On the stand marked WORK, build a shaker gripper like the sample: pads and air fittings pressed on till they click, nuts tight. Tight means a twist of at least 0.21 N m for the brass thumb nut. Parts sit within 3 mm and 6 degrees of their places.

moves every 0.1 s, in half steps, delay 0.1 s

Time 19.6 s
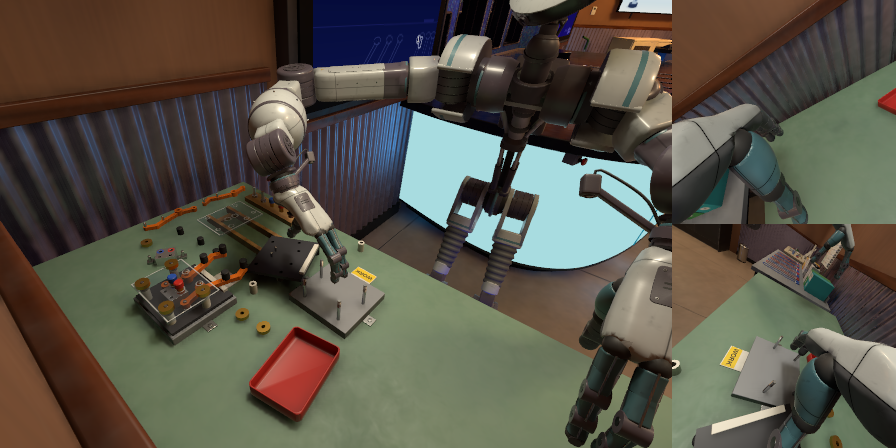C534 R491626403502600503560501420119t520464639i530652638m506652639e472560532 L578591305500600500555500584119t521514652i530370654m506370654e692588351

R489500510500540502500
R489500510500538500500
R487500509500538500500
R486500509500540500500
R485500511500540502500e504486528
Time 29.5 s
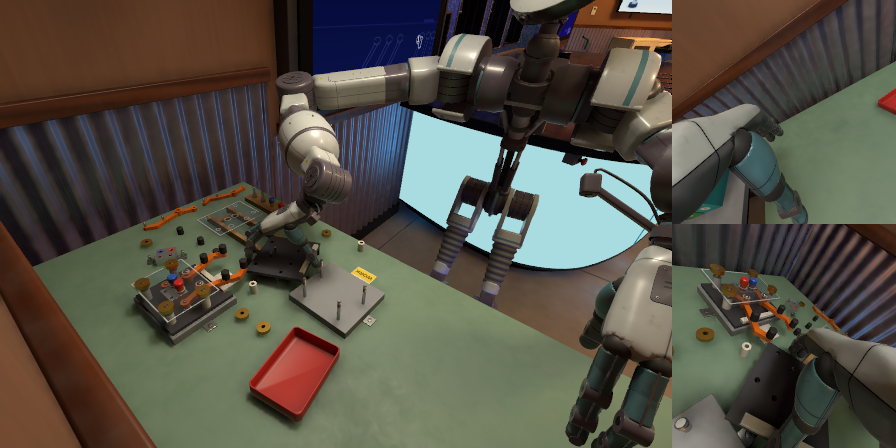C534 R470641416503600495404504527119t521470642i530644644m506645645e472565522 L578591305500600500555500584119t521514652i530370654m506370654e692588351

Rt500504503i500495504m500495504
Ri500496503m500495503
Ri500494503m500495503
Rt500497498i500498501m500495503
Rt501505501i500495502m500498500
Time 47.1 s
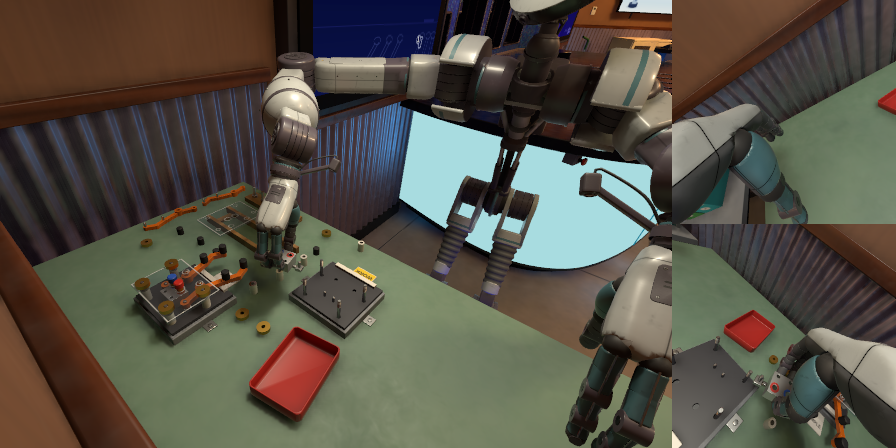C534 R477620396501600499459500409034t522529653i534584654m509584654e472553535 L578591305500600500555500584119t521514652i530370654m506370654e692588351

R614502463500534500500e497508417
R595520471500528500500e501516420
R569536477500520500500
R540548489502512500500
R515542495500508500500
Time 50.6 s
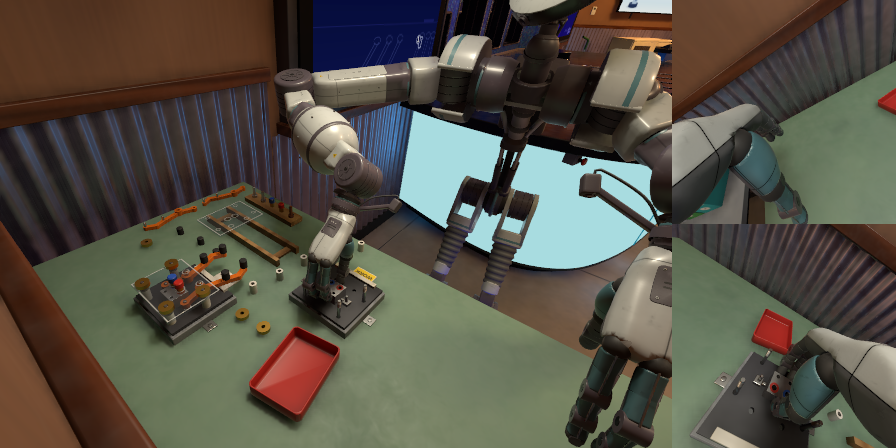C534 R502635388502600495437498423038t522527653i534586654m509585655e472562517 L578591305500600500555500584119t521514652i530370654m506370654e692588351

R500474500t500498500i500503500m500503500e498480501
R500466500t500494500i500507500m500508500
R501472502i500507500
R500478500t500497500
hold
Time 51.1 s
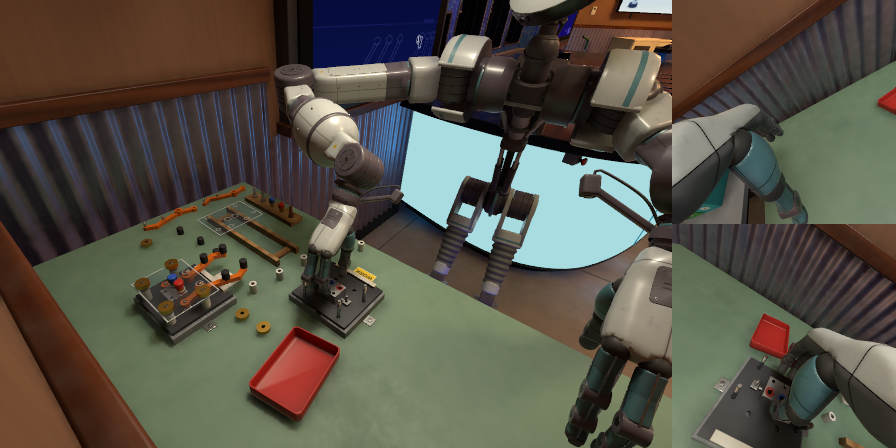C534 R502628388502600495437497423049t522522653i534592654m509592655e471559517 L578591305500600500555500584119t521514652i530370654m506370654e692588351

hold
hold
hold
Rt499496501i498506502m499495497
Rt499486502i495517503m498479485
Rt500476501i492525501m498463462
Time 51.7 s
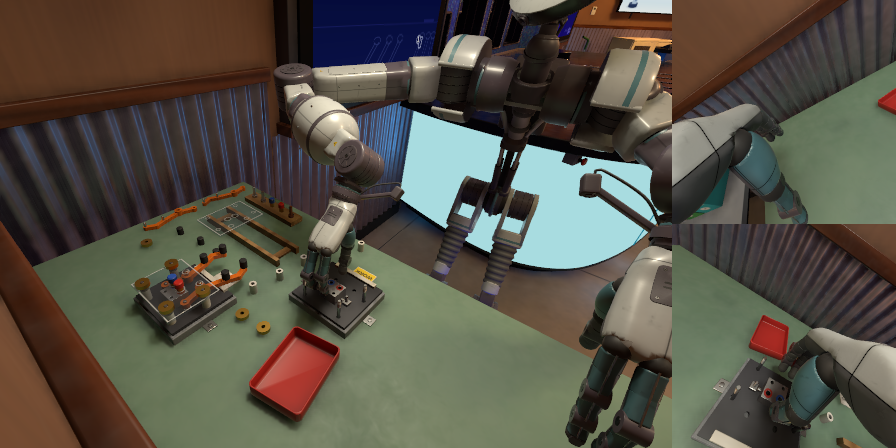C534 R502628388502600495437497423057t521516655i532602657m508585649e471559517 L578591305500600500555500584119t521514652i530370654m506370654e692588351

Rt501474499i493527497m500469451
Rt501479496i493517495m501484462
Rt500488497i495508497m501497478
Rm501500490
Rm500500495
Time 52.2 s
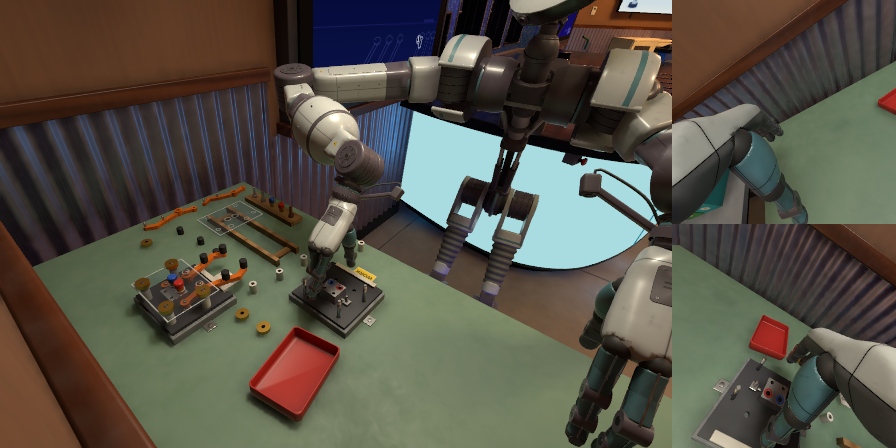C534 R502628388502600495437497423084t521487652i522628653m508554595e471559517 L578591305500600500555500584119t521514652i530370654m506370654e692588351

hold
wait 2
R497490503500498500500t500507502i500498501
R493480513t500511502i500495502
R479476538500496500500t500513501i500492501
R464478563500494500500t500512500i500490501
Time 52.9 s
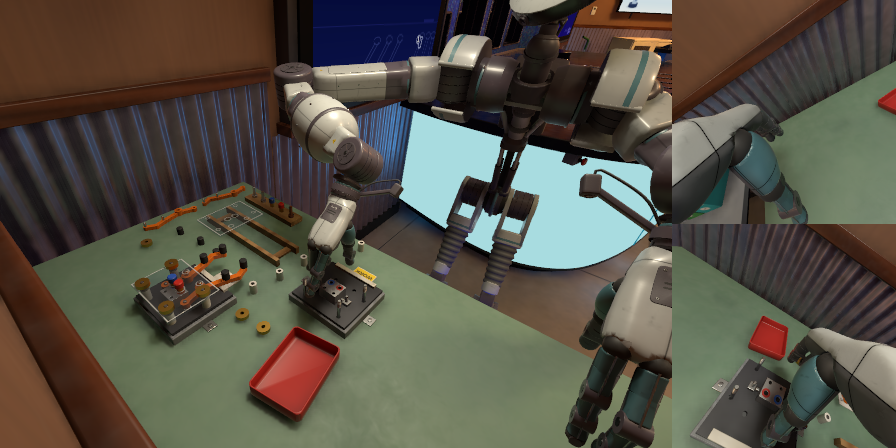C534 R501626389502600495437498422078t521492653i522627654m508554593e471558519 L578591305500600500555500584119t521514652i530370654m506370654e692588351

R454484582502486500500t500509500i500491500
R452492591502480499500t500509500i500493499e511476618
R449496595502480499500t500510500i500493499
R449496595500482500500t500511500i500492500
R449498595500484500500t500510500i500491500
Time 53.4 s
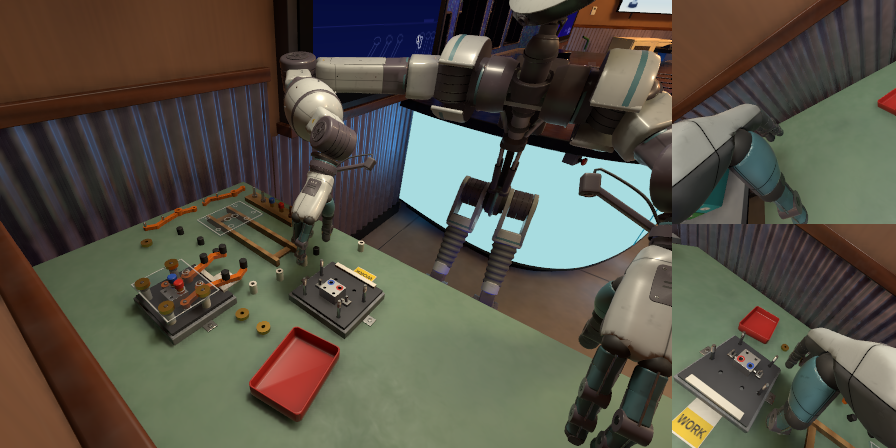C534 R488622413502600497450498414050t522511654i522610655m508554593e475553553 L578591305500600500555500584119t521514652i530370654m506370654e692588351

R448498597502486499500t500509500i500490500
R448500597502486499500t500508500i500490500
R447500594502486500500t500508500i500490500
R447498594500486500500t500509500i501489500
R449496593500486498500t500509500i501489500
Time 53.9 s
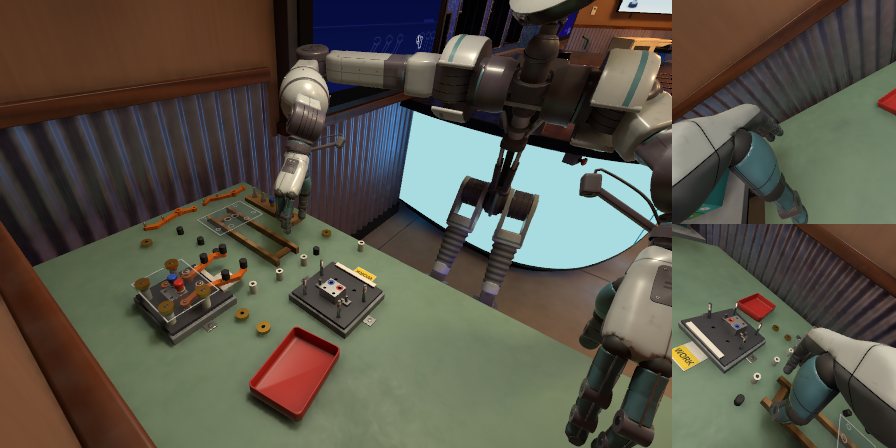C534 R474622439501600498462499407029t522524654i522594655m508554593e486550581 L578591305500600500555500584119t521514652i530370654m506370654e692588351

R449498595502486499500t500510500i501489500
R449500595502486500500t500509500i500494500
R447498594502486500500t500504500i500494500e545496562
R447498592500486500500t500502499i500495499e546500558
R449498593500486500500t501512496i502485496m500500497e543500551
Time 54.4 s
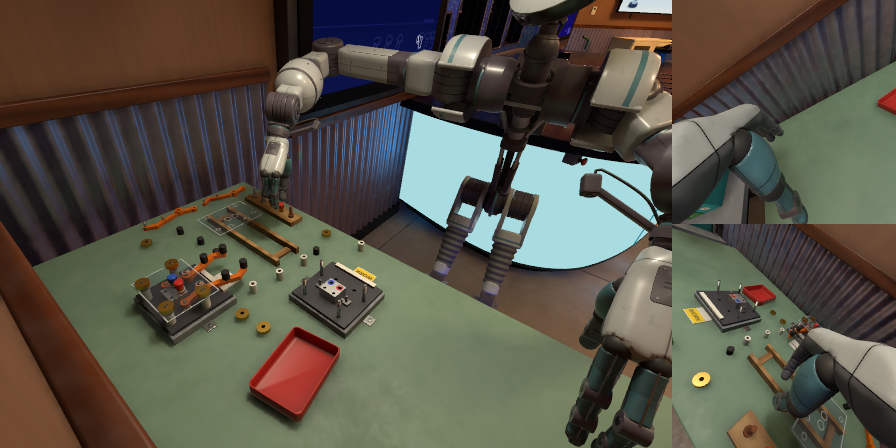C534 R462621462501600499473499404011t522536654i523582655m508554593e497548596 L578591305500600500555500584119t521514652i530370654m506370654e692588351

R449500595502484500500t500503499i501497499m500500499
R450500589502482500500t500508498i501493498m500500498
R456506582502480500500t501512497i502489497m500500496
R461516571502484500500t501513496i502487496
R468526558502492500500t499490503i498510503m500500503e512508511
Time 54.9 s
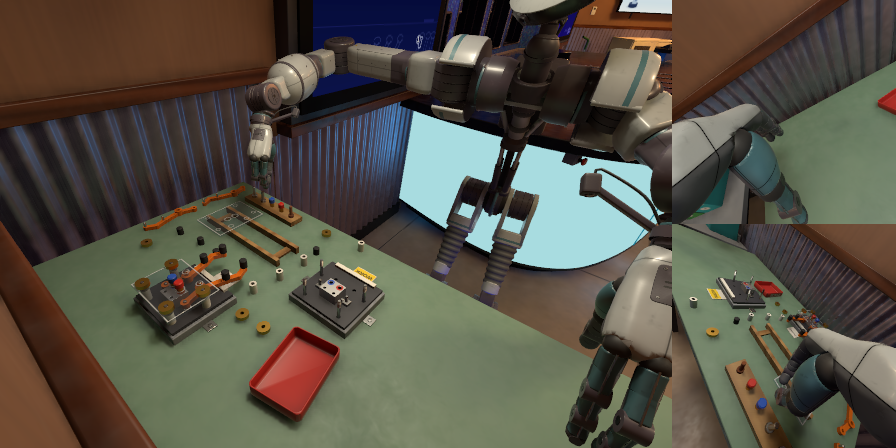C534 R448621487500600499489499401000t522547651i525569652m508554590e507547607 L578591305500600500555500584119t521514652i530370654m506370654e692588351

R479530536502496500500m500500503
R490526516t499489503m500500503
R497516503m500500502
hold
hold
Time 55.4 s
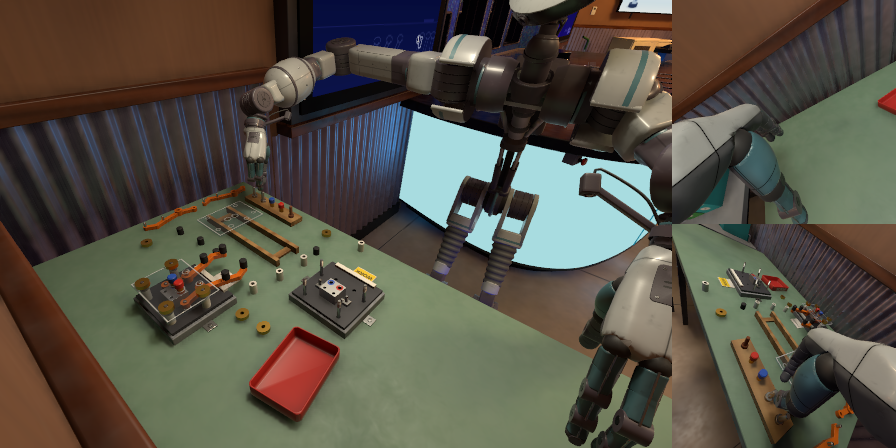C534 R443628496500600500493500400008t521538653i523578655m508554592e508548609 L578591305500600500555500584119t521514652i530370654m506370654e692588351

hold
hold
R500510500500498500500
R500520500
R498532500
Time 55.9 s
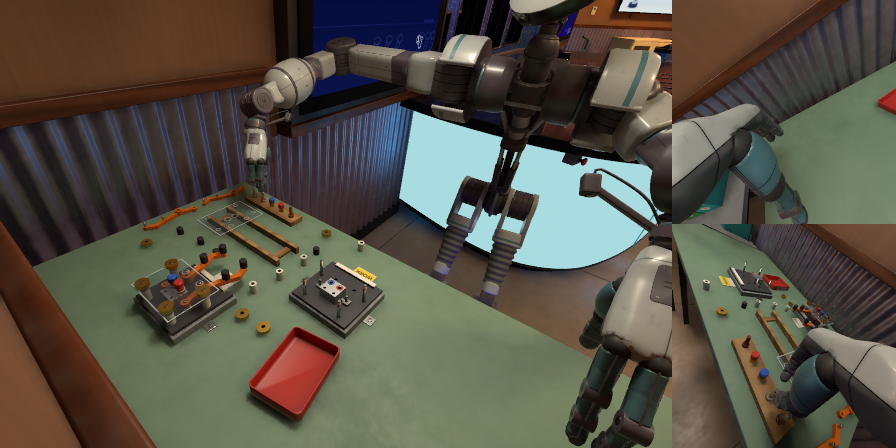C534 R444630496500600500494500400008t521537653i523578655m508554593e508548608 L578591305500600500555500584119t521514652i530370654m506370654e692588351

R498536500
R500530500
R500520500
hold
hold
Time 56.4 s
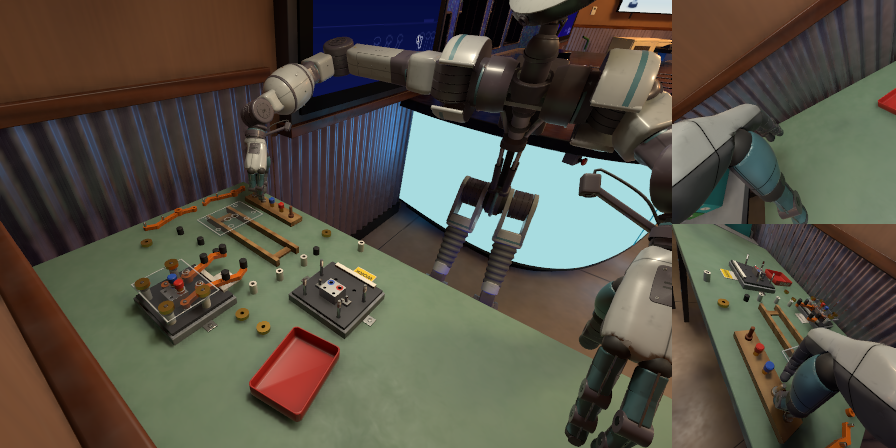C534 R443636495500600500494500400008t521537653i523578655m508554593e506548607 L578591305500600500555500584119t521514652i530370654m506370654e692588351

R500500500
hold
Rt500503500i500499500
Rt500506500i501495500
Rt500506500
Rt500506500i500495500
Rt500505500i500495500
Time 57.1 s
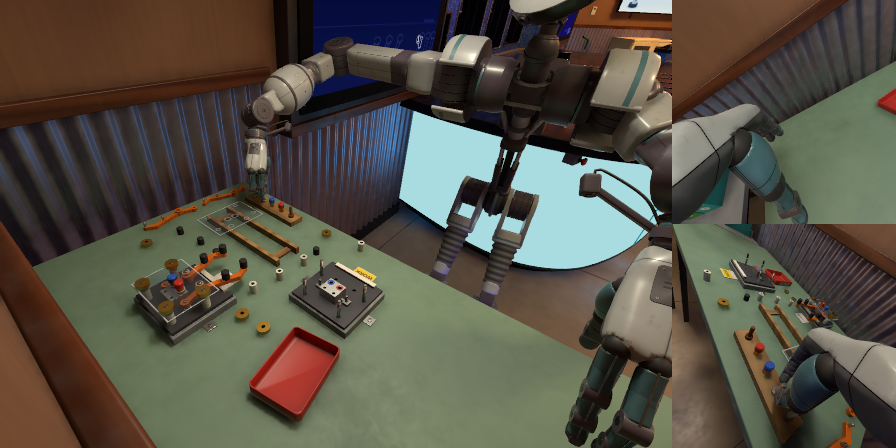C534 R443636496500600500494500400000t521544654i524574655m508554593e506548607 L578591305500600500555500584119t521514652i530370654m506370654e692588351

Rt500505500i500495500
Rt500502499i500498499
Rt501506498i501495498m500500498
Rt501510497i501491497m500499496
Rt501511497i502490497
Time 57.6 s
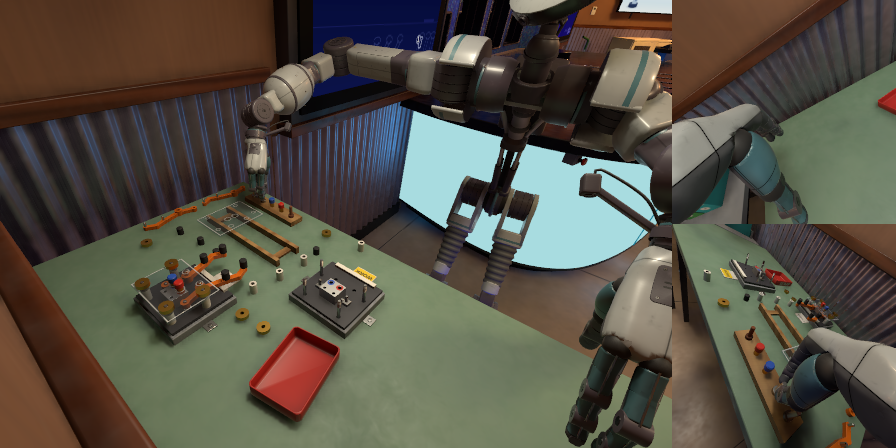C534 R443636495500600500494500400000t521546653i524572655m508554591e506548607 L578591305500600500555500584119t521514652i530370654m506370654e692588351

Ri502489497m500500496
R500498500m500500496
R500486500m500500496
R503470497t501511496m500500496
R510448486500496500500
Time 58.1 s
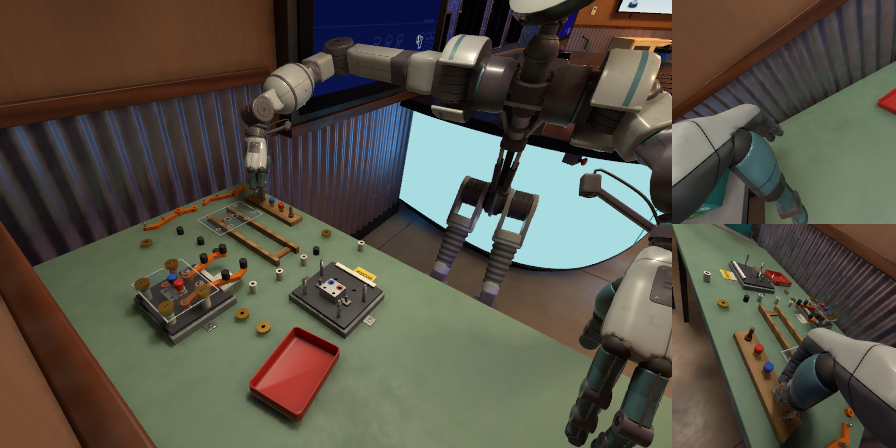C534 R443633495500600500494500400000t521546653i525571655m508554585e507548607 L578591305500600500555500584119t521514652i530370654m506370654e692588351

R520436470500492500500m500500496e500504500
R539448439500486500500e483506484
R556472413502484500500t501510497m500501497e465502465
R563486398502484500500e456502453
R565496398500484498500
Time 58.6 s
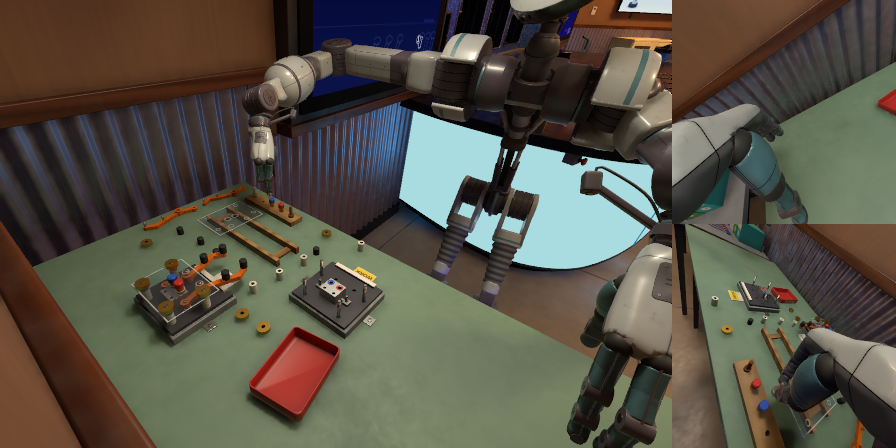C534 R455622478499600501506501400000t521546653i525571655m508555580e501549601 L578590305500600500555500584119t521514652i530370654m506370654e692587351

R565496398499486498500m500501498
R565492398498486500500
R567494399500486500500
R567494399500486500500
R565494398498486500500
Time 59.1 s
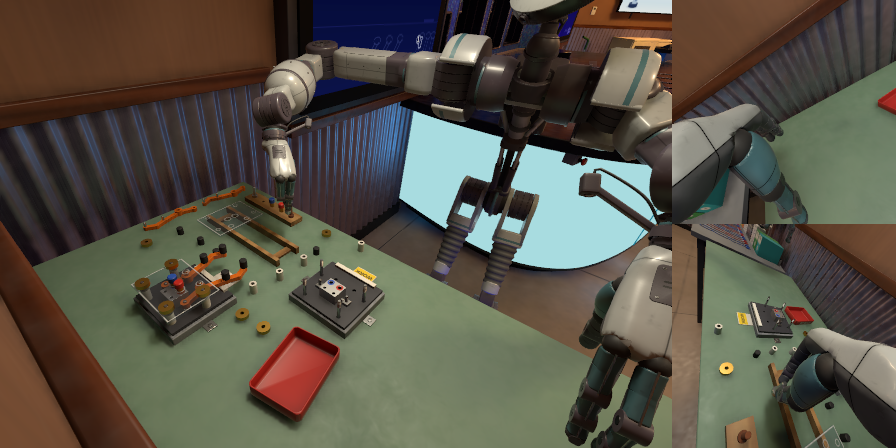C534 R471621453500600501518501402000t521546653i525571655m508556578e490549587 L578591306500600500555500584119t521514652i530370654m506370654e692588351

R565496398498486500500
R565496398498486500500
R567494399498488500500
R565492398498488500500e464500401
R565494400500486500500e467496396
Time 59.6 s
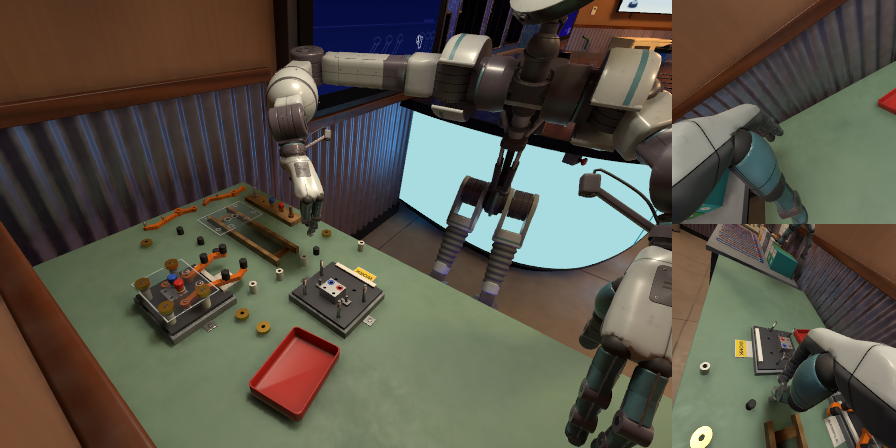C534 R489620425500600500530500405000t521546653i525571655m508556578e478551563 L578591305500600500555500584119t521514652i530370654m506370654e692588351

R562498404500484500500e474502395
R558506411498484500500e481506399
R545526433498486500500e488510421
R531546454498490500500e493516441
R513548478
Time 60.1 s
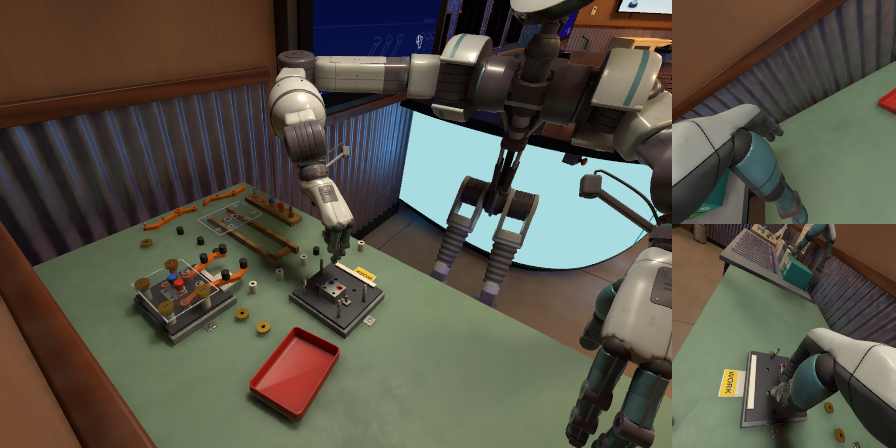C534 R504625401500600501543500410000t521546653i525571655m508556578e472553533 L578591305500600500555500584119t521514652i530370654m506370654e692588351

R503538495498498500500
R500520502
R500506502t502510497
hold
R500500500
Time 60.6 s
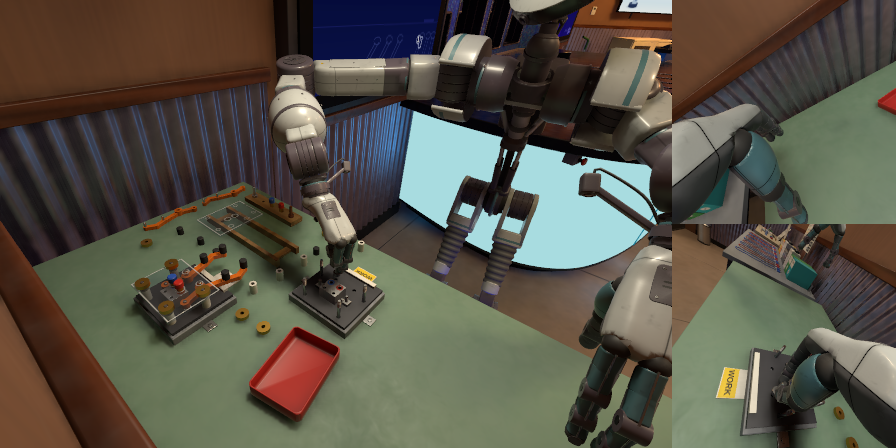C534 R505630400501600500544500410000t522546653i525571655m508556578e472555532 L578591305500600500555500584119t521514652i530370654m506370654e692588351

hold
hold
R497502503493500496500
R495504505487500495500
R495506505489500495500
R500504502
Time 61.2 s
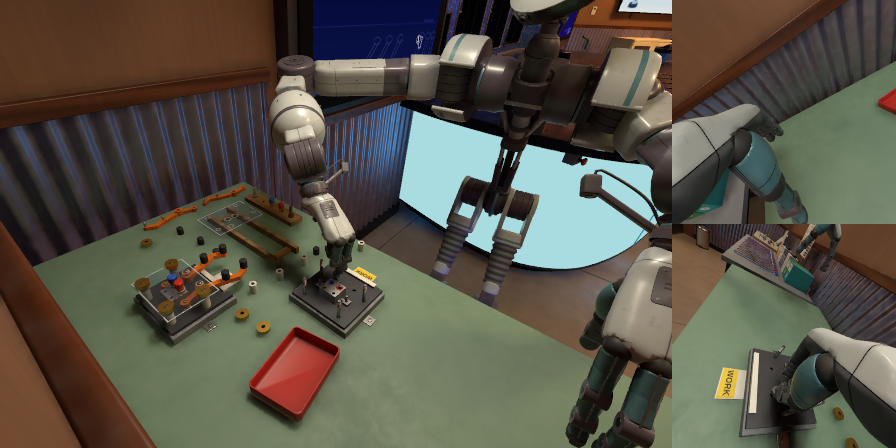C534 R504630400502600495544495410000t522546653i525571655m508556578e472556535 L578591305500600500555500584119t521514652i530370654m506370654e692588351

R500506500
hold
R500506500
R500506502
R500508502
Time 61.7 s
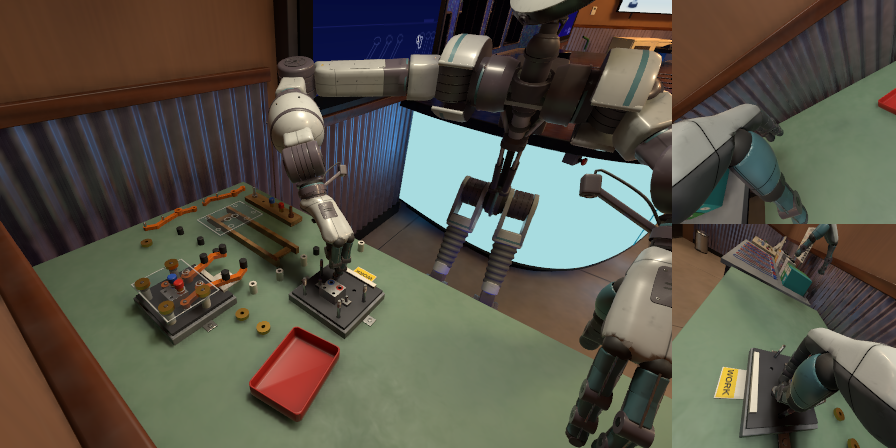C534 R504632401504600493544492411000t522546653i525571655m508556578e472557536 L578591305500600500555500584119t521514652i530370654m506370654e692588351

R500506500
R500506498
R500506500
R500504500
R500502500
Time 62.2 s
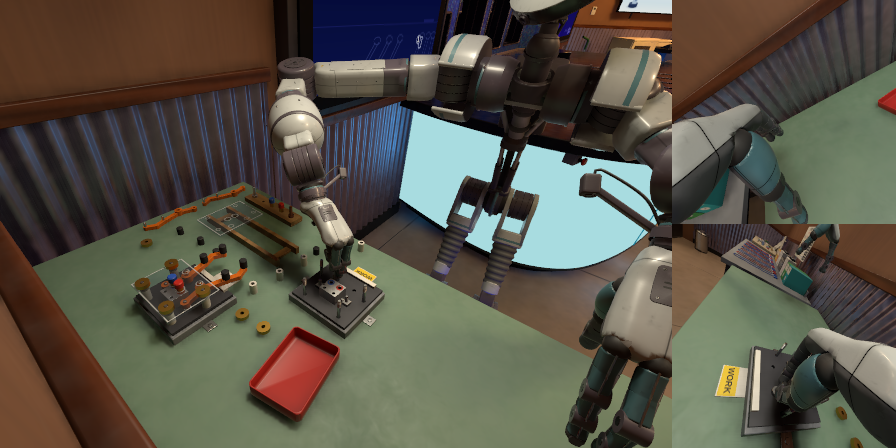C534 R504634401504600493544492411000t522546653i525571655m508556578e472557536 L578591305500600500555500584119t521514652i530370654m506370654e692588351

hold
hold
Rt501505499i500494498
R500498500t499500500i500499500
Rt500499500i500501500
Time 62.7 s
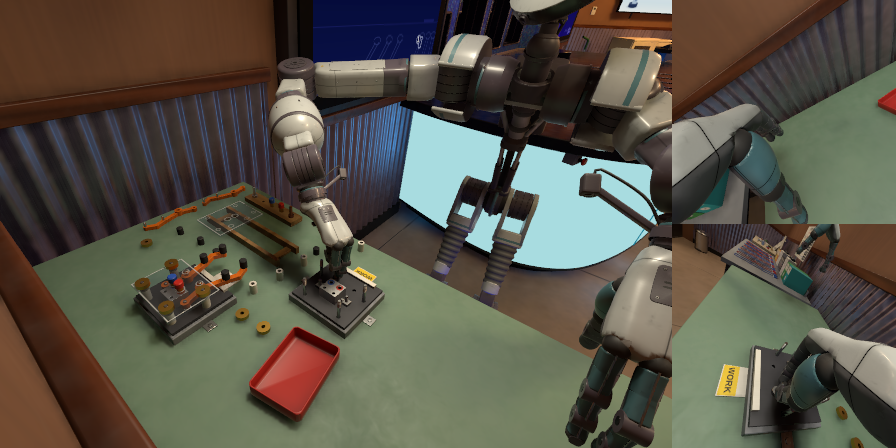C534 R504634401504600493544492411000t522545653i524571655m508556578e472557535 L578591305500600500555500584119t521514652i530370654m506370654e692588351

R500496500
R500484500t501500500i500501500
R500466502t500499500i500501500
R497448505500502500500t500495500i499505500m500500501e500478510
R490440516502508500500t500493499i499506499m500500502
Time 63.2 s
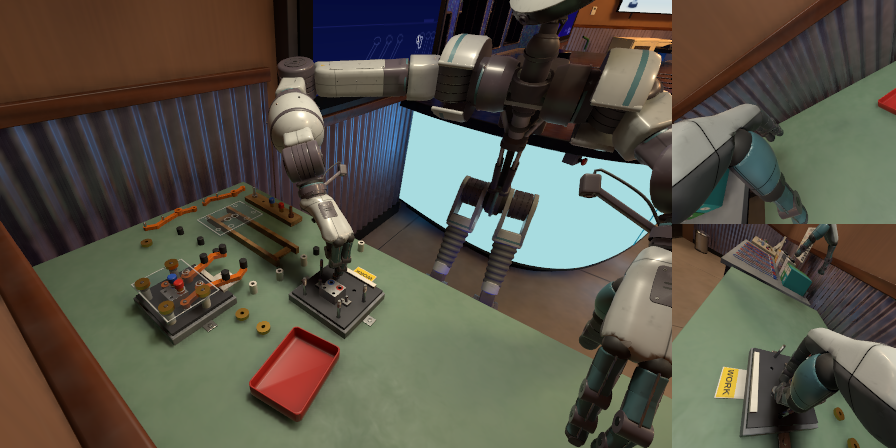C534 R504628401503600493544492411000t522544653i524573655m508556578e472555537 L578591305500600500555500584119t521514652i530370654m506370654e692588351

R468452550502514500500t500495500m500499509
R443472585502520500500t500497500m500499506
R430490605502524500500m500499509
R427498608502524500500m500500507
R428502606504522501500
